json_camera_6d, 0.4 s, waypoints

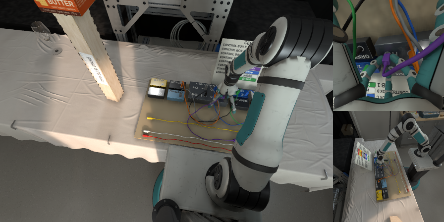R 356 -87 938, 13 45 88, -28 -84 47, 109, tips 0 -118 127, 112 -37 129, 9 5 143, -35 48 147, -17 -4 146. Base. Camera 870, 0 -47 -88
{"arm": {"position": [0.356, -0.087, 0.938], "rotation": [-0.950, 0.312, -0.020, -0.285, -0.837, 0.467], "gripper": 0.109, "thumb": [0.000, -0.118, 0.127], "index": [0.112, -0.037, 0.129], "middle": [0.009, 0.005, 0.143], "ring": [-0.035, 0.048, 0.147], "little": [-0.017, -0.004, 0.146]}, "base": [0.000, 0.000, 0.000]}

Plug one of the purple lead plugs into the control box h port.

{"arm": {"position": [0.355, -0.083, 0.944], "rotation": [-0.950, 0.312, -0.022, -0.286, -0.837, 0.467], "gripper": 0.094, "thumb": [0.000, -0.118, 0.127], "index": [0.112, -0.037, 0.129], "middle": [0.000, 0.003, 0.140], "ring": [-0.035, 0.048, 0.147], "little": [-0.006, 0.001, 0.141]}, "base": [0.000, 0.000, 0.000]}
